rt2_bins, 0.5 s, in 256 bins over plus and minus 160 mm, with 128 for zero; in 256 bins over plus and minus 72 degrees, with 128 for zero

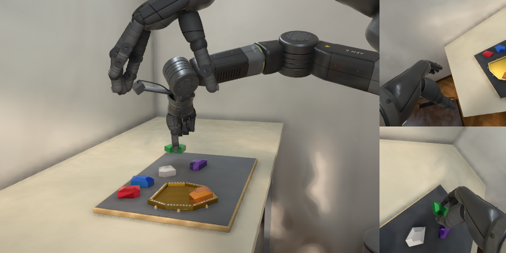R 656 -374 66, 1 0 -100, 17 -99 0, 15, tips 15 26 124, 15 68 125, 6 44 63, -10 41 57, -22 41 52. L 585 69 277, 0 0 -100, -100 0 0, 96, tips 15 12 123, 21 -106 124, 4 -106 125, -13 -107 122, -28 -104 102. Camera 493 525 321, 13 -97 -22, -99 -13 -1

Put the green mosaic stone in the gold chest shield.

0 118 176 128 127 128 199 254 128 128 128 128 128 128 128 128 128 128 129 127 128 128 128 128 128 128 128 128 128 0 128 128 128 128 128 128 128 128 128 128 128 128 128 128 128
